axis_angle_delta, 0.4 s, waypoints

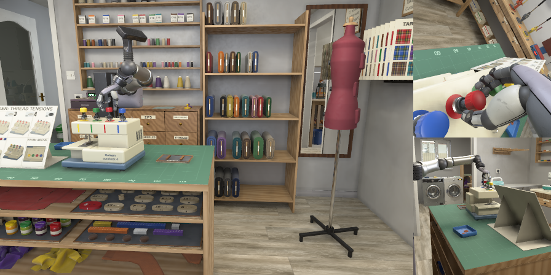R 197 -696 261, 0 1 -100, -93 -38 -1, 36, tips 13 15 105, 20 64 105, 5 64 105, -8 34 55. Base. Camera 722 -1871 388, -7 98 -21, 100 8 0

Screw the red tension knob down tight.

position: 0.0 0.1 0.1; rotation: -0.01 0.00 1.00 52.4; gripper: 3.6; thumb: 0.0 0.0 0.0; index: 0.0 -0.1 0.0; middle: 0.0 -0.1 0.0; ring: 0.0 0.0 0.0
base: 0.0 0.0 0.0
